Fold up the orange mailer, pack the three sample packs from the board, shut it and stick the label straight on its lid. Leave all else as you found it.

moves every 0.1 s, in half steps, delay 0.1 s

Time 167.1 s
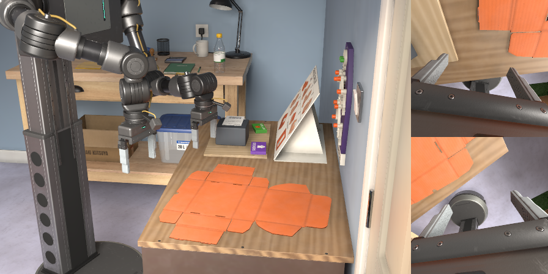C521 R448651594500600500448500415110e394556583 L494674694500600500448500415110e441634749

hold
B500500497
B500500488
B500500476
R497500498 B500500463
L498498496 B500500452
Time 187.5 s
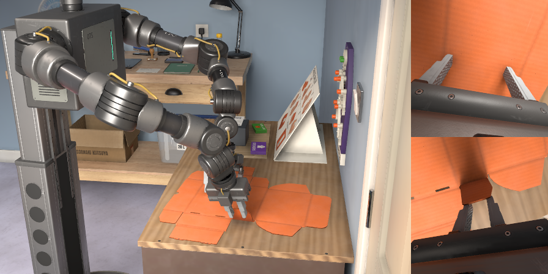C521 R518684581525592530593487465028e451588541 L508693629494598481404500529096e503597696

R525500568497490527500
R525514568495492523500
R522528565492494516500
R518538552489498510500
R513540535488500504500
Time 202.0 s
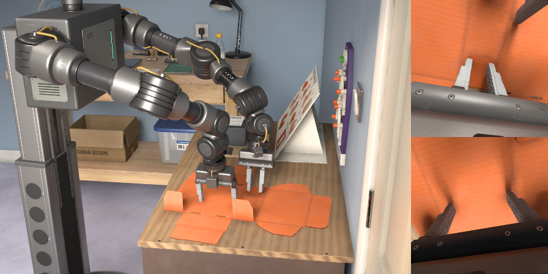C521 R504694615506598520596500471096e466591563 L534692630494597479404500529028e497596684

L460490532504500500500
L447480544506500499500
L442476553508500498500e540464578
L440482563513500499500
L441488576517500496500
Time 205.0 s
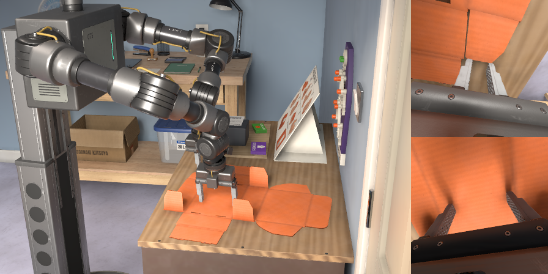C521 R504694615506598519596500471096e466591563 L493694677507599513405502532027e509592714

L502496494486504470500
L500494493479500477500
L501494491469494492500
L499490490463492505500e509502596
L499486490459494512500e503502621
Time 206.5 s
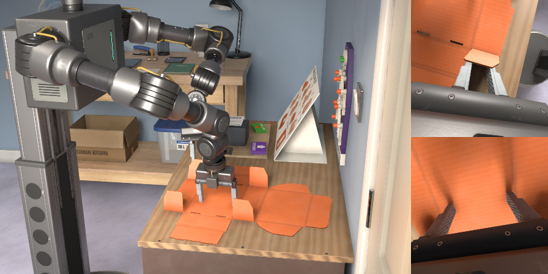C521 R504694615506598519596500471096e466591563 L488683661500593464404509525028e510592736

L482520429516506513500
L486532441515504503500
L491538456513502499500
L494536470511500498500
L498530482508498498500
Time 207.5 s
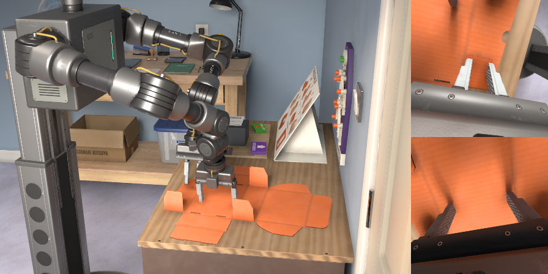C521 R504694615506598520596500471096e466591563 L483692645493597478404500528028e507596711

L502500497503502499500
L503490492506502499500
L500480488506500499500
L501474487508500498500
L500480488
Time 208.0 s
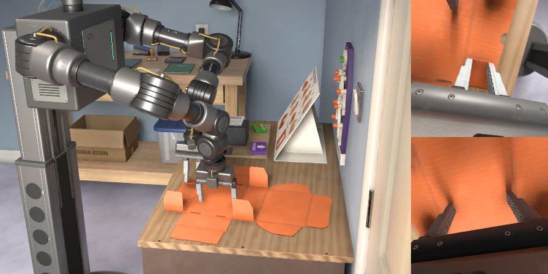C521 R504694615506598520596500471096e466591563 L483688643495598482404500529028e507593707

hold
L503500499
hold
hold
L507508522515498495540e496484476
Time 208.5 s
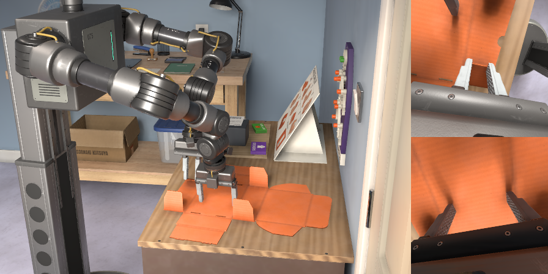C521 R504694615506598520596500471096e466591563 L483687643495598483404500529028e507592705

L512514544527498491540
L516512553526500493540
L517510551518500498533
L519506551
L519502544
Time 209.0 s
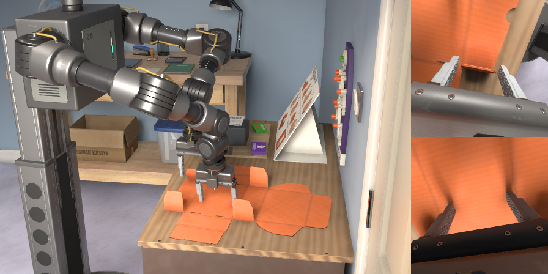C521 R504694615506598520596500471096e466591563 L485689655499600500404499528078e507589703

L521494526501500498500
L523488505
L525482490
L528478490
L533476490
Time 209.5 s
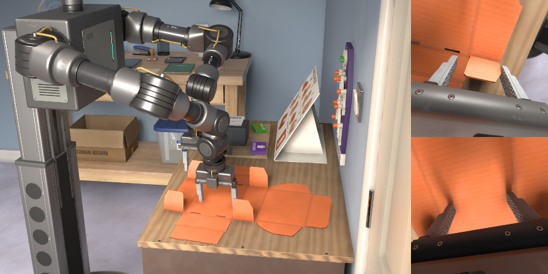C521 R504694615506598520596500471096e466591563 L490685657500600500404500528079e508586706

L538476489
L544480488
L549482487
L553486484
L553490484
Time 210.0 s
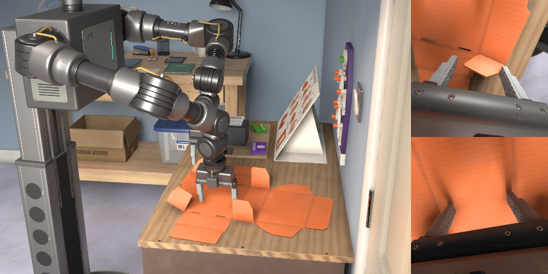C521 R504694615506598520595500470096e466592563 L498679655499600501404498528079e509581706

L554496483e498484492
L556502484
L553508484
L546514487
L540516490
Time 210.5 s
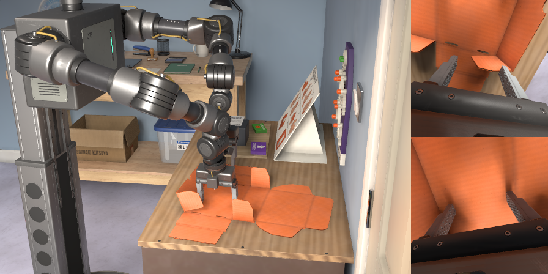C521 R504694615506598520595500470096e466591563 L509677652499600501404499528078e509578704

L533518493
L520516494
R496524500
R496508500
R496494500
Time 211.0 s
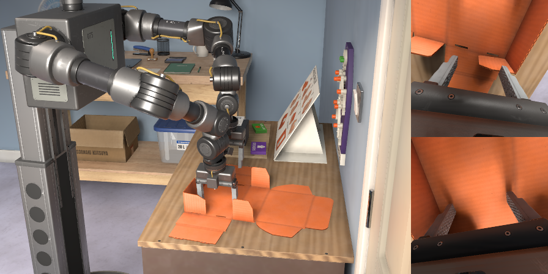C521 R504693615506598520595500470096e466591563 L512678651499600501404499528078e508579703

R496492500
R499492502
hold
hold
L500510500
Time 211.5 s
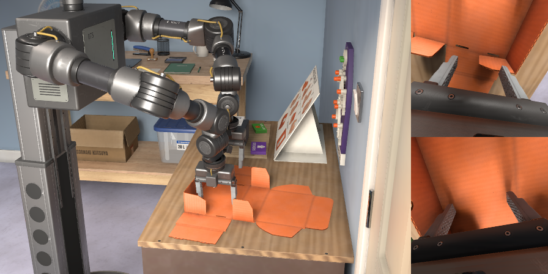C521 R503692615506598520596500471096e465590563 L513678650499600501404499528078e508579703

hold
R503478499
R503446502500502500500
R506416506500506500500e503438488
R502402508501510503500
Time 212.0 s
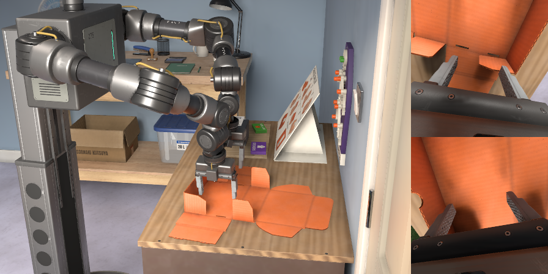C521 R504683616506598520595500469096e466584561 L513678650499600501404499528078e508579703

R485422516501528506500
R459458526502554511500
R439492535505572515500
R433506537506580516500e494530494
R439522535506574516500e496538500
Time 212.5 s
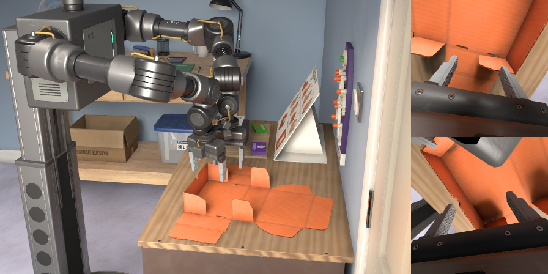C521 R494672622507598519571509430096e464581558 L513678650499600501404499528078e508579703

R450540529505564515500e496544502
R475558517503542509500e498550511
R498570503502520504500
R519568493
R527558491
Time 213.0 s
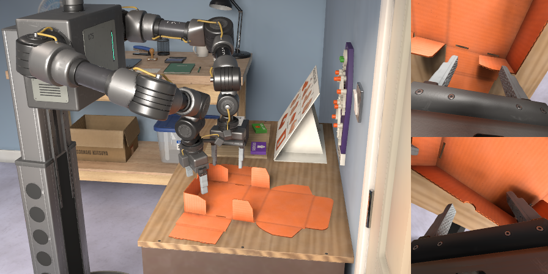C521 R489686625507598520544515412096e464593560 L513678650499600501404499528078e508579703

R523540491
R512522496
R504512498
R502510501
R502512501 L513492499498504499500
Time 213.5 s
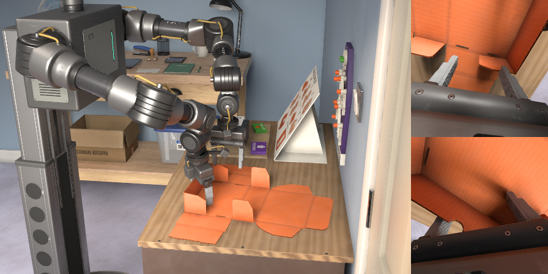C521 R491692624507598519545514412096e463597561 L513678650499600501404499528078e508579703

R502514501 L531470496496508500500
R503518499 L565466485489506498500
R503520499 L592482472482504498500
R503522499 L612500463477502499500e498504496
L616508461477500499500e494518484
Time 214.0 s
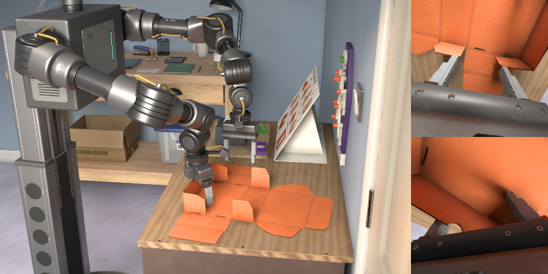C521 R491692624508598518545512411095e464597562 L529673646500600490405503532078e509577704

L589532469482500498500e491532477
L547564483489500498500e490552479
L514582493e488562482
L505580496e485560483
L497552498
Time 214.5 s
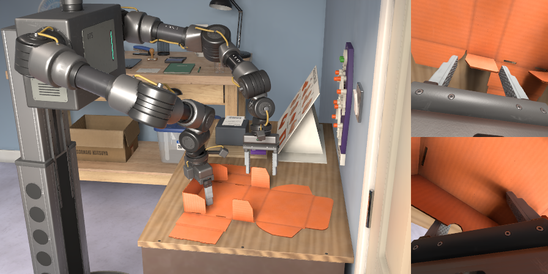C521 R491692624508598517545511411095e464597563 L540686642501598482405507532078e506589698

L488516504
L484488506503500499500
L481478507506500502500
L480476506509500501500
L473478509511500502500
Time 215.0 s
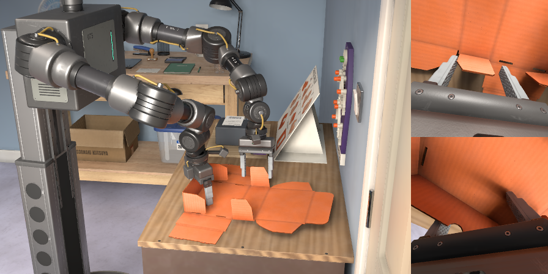C521 R491692624508598517545511411095e464597563 L536684644502599484405507532079e507586701

L466480512512500503500
L460482514513500506500
L455486514513500506500
L452492514514500504500
L451498516514500504500
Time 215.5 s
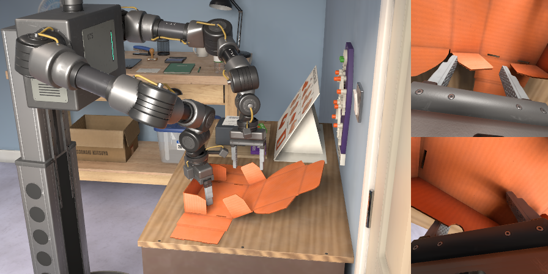C521 R491692624508598517545511411095e464597563 L528678647502600493405504531079e508580702

L451500516515500507500
L453508517512500508500
L457514515
L462518514e502504504
L469520511
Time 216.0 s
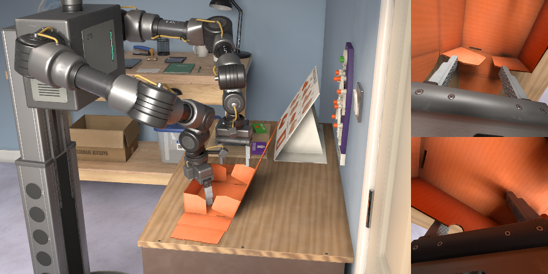C521 R491692624508598517545511411095e464597563 L517677650502600499405502531078e508579703

L481520507
hold
L502518501
L503520499
R502508501 L503524499
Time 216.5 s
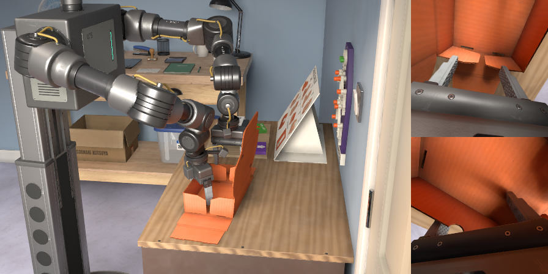C521 R491692624509598517545511411095e464597563 L514678651502600499405502531077e508579703

R499492502 L503528499
R490480505
R481474507
R484482506
hold
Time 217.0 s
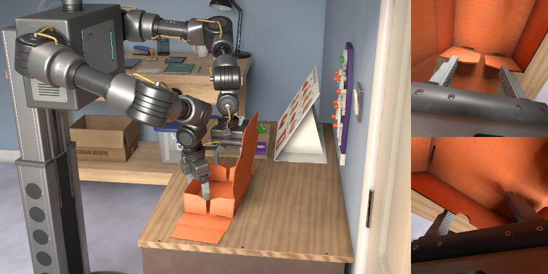C521 R488688626507598519545514412096e463595560 L514678651502600499405502531077e508579703

hold
hold
hold
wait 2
R507504497
R509504497
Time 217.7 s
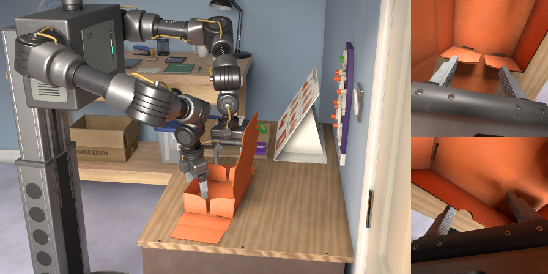C521 R488688626507598520545515412096e463595560 L514678651502600499405502531077e508579703

hold
hold
hold
R501474498499498502460e507472500 L502530501501502506490
R494444494499494502460
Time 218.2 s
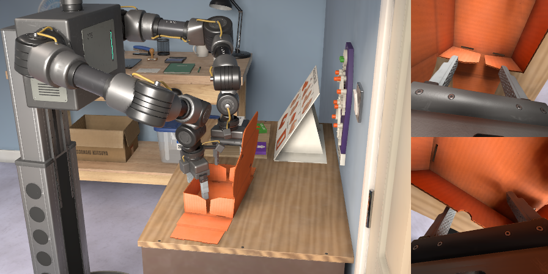C521 R488686625507598520545515412095e463594560 L514678650502600499405502532077e508579704

R490420479497486501460
R486422455494474501460 L503528502
R487448418488452500460
R487482384483434501470e474450452
R488504368480428501500e469458452
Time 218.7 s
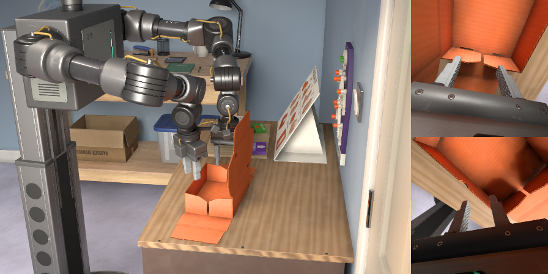C521 R484671611502599513570508429023e460579550 L514679650501600499405501532066e508580704

R492508366478428500500
R494518370480438501500
R500530376482452502500
R506544385483468504500
R509554394485482505500e481518481
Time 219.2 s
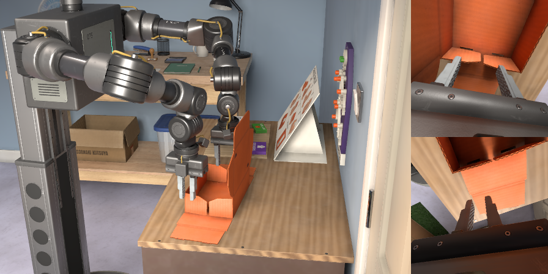C521 R482676580499600498595501469022e452575540 L514679650501600499405501532066e508580704

R512562401488490504500e487522487
R512562408488496504500
R511554421488498504500
R511542436491498503500
R510526463494498501500
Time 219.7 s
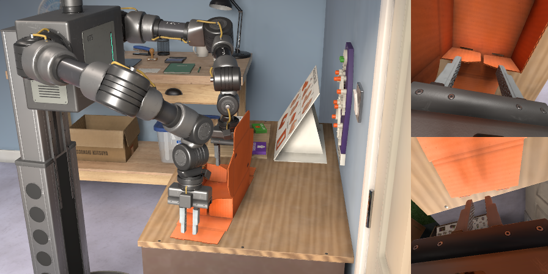C521 R484689558495599488597501474022e450582538 L514679650501600499405501532066e509580704

hold
hold
hold
hold
R511516502e499518502
R514526504e500532504
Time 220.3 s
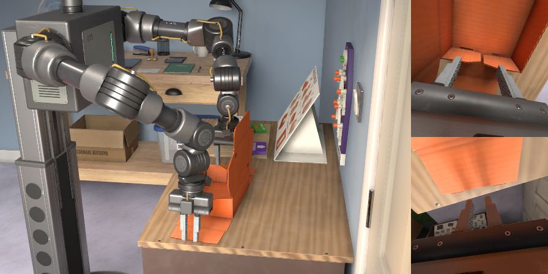C521 R484690557496599486597501474022e450583538 L514679650501600499405501532066e509580704

R513526506e500530504
R510516507e503516507
R507510512e506508509
R508506513
R508504510500498500500
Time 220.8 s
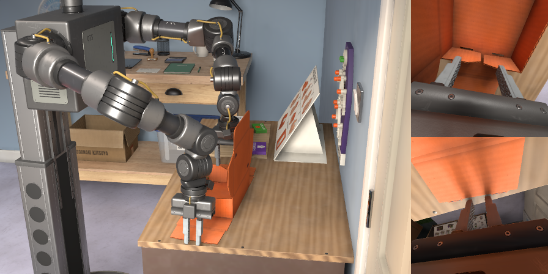C521 R485694559496599487597501474022e451588540 L514679650501600499405501532066e508580704

R507504507499498497500
R507502507499498487500
R507500507497496479500
R507498507495496471500 L504524500502498504500
R507496507499498468500
